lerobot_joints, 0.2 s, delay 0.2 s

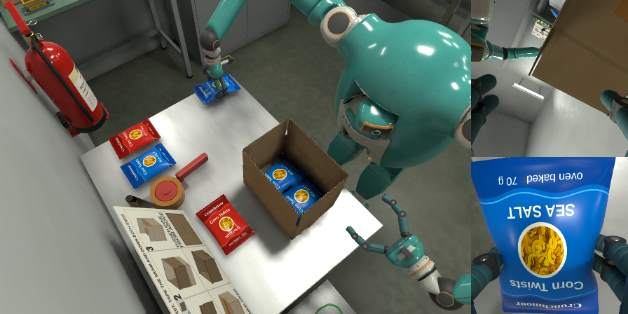R joints 66 108 -82 105 100 -56 -74, 347 -532 35, 0 0 -100, 8 100 0, 79, tips 0 -53 146, 12 44 147, -12 44 147. L joints 51 96 -75 113 16 65 -22, 332 217 179, 2 -100 2, 90 1 -44, 106, tips 0 62 145, 12 -61 147, -12 -61 147. Torso joints 454. Base. Camera 761 280 987, -26 -45 -86, -82 57 -4
{"right_j1.pos": 66.2, "right_j2.pos": 107.8, "right_j3.pos": -82.4, "right_j4.pos": 105.0, "right_j5.pos": 100.4, "right_j6.pos": -55.5, "right_j7.pos": -74.5, "right_grip.pos": 63, "right_thumb_x.pos": 0.0, "right_thumb_y.pos": -52.8, "right_thumb_z.pos": 145.7, "right_index_x.pos": 11.5, "right_index_y.pos": 43.7, "right_index_z.pos": 146.8, "right_middle_x.pos": -11.5, "right_middle_y.pos": 43.8, "right_middle_z.pos": 146.7, "left_j1.pos": 51.3, "left_j2.pos": 96.4, "left_j3.pos": -75.5, "left_j4.pos": 112.9, "left_j5.pos": 16.0, "left_j6.pos": 64.6, "left_j7.pos": -21.6, "left_grip.pos": 84, "left_thumb_x.pos": 0.0, "left_thumb_y.pos": 62.1, "left_thumb_z.pos": 145.1, "left_index_x.pos": 11.5, "left_index_y.pos": -61.2, "left_index_z.pos": 146.8, "left_middle_x.pos": -11.5, "left_middle_y.pos": -61.1, "left_middle_z.pos": 146.9, "t1.pos": 453.9, "forward.pos": 0.0, "left.pos": 0.0, "turn_left.pos": 0.0}

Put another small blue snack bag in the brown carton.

{"right_j1.pos": 72.5, "right_j2.pos": 112.3, "right_j3.pos": -73.9, "right_j4.pos": 112.2, "right_j5.pos": 103.0, "right_j6.pos": -69.6, "right_j7.pos": -69.1, "right_grip.pos": 48, "right_thumb_x.pos": 0.0, "right_thumb_y.pos": -48.8, "right_thumb_z.pos": 145.7, "right_index_x.pos": 11.5, "right_index_y.pos": 39.2, "right_index_z.pos": 146.8, "right_middle_x.pos": -11.5, "right_middle_y.pos": 39.4, "right_middle_z.pos": 146.8, "left_j1.pos": 51.3, "left_j2.pos": 96.4, "left_j3.pos": -75.5, "left_j4.pos": 112.8, "left_j5.pos": 15.9, "left_j6.pos": 64.6, "left_j7.pos": -21.6, "left_grip.pos": 85, "left_thumb_x.pos": 0.0, "left_thumb_y.pos": 62.3, "left_thumb_z.pos": 145.1, "left_index_x.pos": 11.5, "left_index_y.pos": -61.5, "left_index_z.pos": 146.9, "left_middle_x.pos": -11.5, "left_middle_y.pos": -61.5, "left_middle_z.pos": 146.8, "t1.pos": 454.0, "forward.pos": 0.0, "left.pos": 0.0, "turn_left.pos": 0.0}
